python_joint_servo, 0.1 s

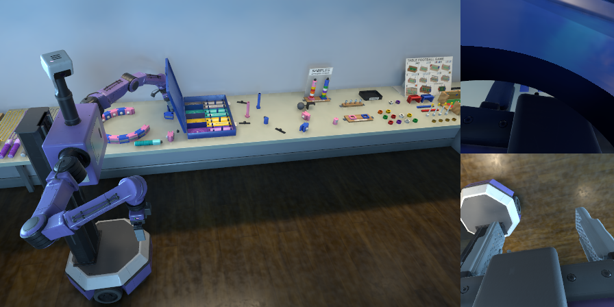R joints 103 102 96 117 43 139 142, 350 -482 250, 0 0 -100, 0 -100 0, 94. L joints 105 51 -24 38 45 -65 -44, 457 749 46, 25 2 -97, 9 -100 0, 50. Torso joints 688. Base. Camera 537 -1271 1234, 14 76 -63, 99 -16 3
right.servo_j([1.805, 1.788, 1.678, 2.036, 0.749, 2.429, 2.474])
right.gripper.move(0.094)
left.servo_j([1.840, 0.888, -0.418, 0.655, 0.791, -1.135, -0.775])
left.gripper.move(0.050)
torso.move(0.688)
base.move(0.000, 0.000, 0.000)

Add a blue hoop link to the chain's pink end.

left.servo_j([1.843, 0.887, -0.420, 0.658, 0.791, -1.134, -0.776])
left.gripper.move(0.009)
base.move(0.000, 0.000, -0.001)
